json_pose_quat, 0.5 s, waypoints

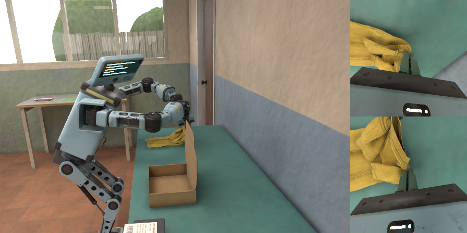R 640 -22 91, 19 25 -95, 97 8 22, 3. L 632 102 93, 23 -20 -95, 97 13 21, 3. Base. Camera 392 -1763 693, 9 96 -27, 99 -10 -3
{"right": {"position": [0.640, -0.022, 0.091], "rotation": [0.013, -0.661, -0.733, -0.158], "gripper": 0.003}, "left": {"position": [0.632, 0.102, 0.093], "rotation": [0.154, 0.660, 0.736, 0.004], "gripper": 0.003}, "base": [0.000, 0.000, 0.000]}

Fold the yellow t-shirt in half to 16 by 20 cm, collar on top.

{"right": {"position": [0.666, -0.019, 0.053], "rotation": [0.030, -0.663, -0.734, -0.142], "gripper": 0.002}, "left": {"position": [0.659, 0.105, 0.053], "rotation": [0.144, 0.660, 0.738, -0.009], "gripper": 0.001}}
